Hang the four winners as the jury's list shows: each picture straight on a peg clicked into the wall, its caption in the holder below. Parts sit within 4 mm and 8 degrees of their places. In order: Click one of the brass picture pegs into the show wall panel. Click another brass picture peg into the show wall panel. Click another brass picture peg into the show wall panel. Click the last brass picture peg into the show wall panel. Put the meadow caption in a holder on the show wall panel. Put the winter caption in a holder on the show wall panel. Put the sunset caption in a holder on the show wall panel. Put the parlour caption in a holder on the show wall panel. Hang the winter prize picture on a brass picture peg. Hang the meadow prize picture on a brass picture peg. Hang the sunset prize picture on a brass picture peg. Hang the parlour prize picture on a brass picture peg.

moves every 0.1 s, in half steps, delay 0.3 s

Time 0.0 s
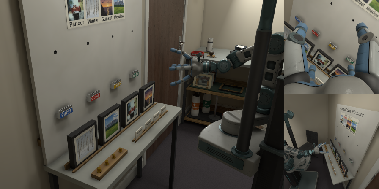C523 R545603594402507518519521596160t500407658i593500658m500593658r407500658e659560553

hold
R500494500
R500480500e502482499
R500464500e500464500
R500452500e502454499
R500450500e503456497
R500456500e499456498
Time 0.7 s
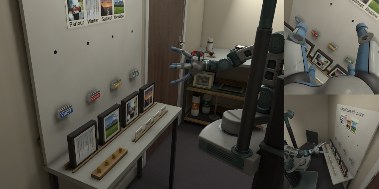C523 R545599594402507518519521596160t500407658i593500658m500593658r407500658e659557553

R500470500e493458505
R499486498e494476507
hold
R500502500
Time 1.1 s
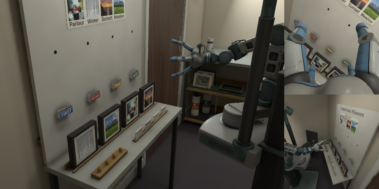C523 R545590594402507518519521596160t500407658i593500658m500593658r407500658e659548553

hold
hold
B500500501
B500500507
B499500518
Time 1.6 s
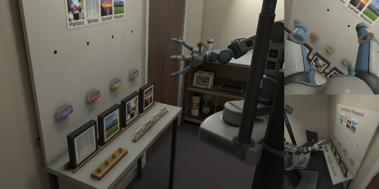C523 R545590594402507518519521596160t500407658i593500658m500593658r407500658e659547553

B499500531
B499500542
R497500499 B499500552
B498500560
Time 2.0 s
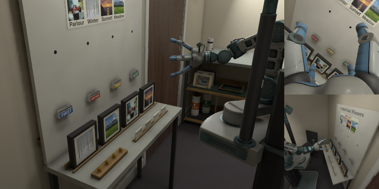C523 R543590591401507514516521597160t500407658i593500658m500593658r407500658e658547554

B498500567
B498500572
B498500575
B497500577
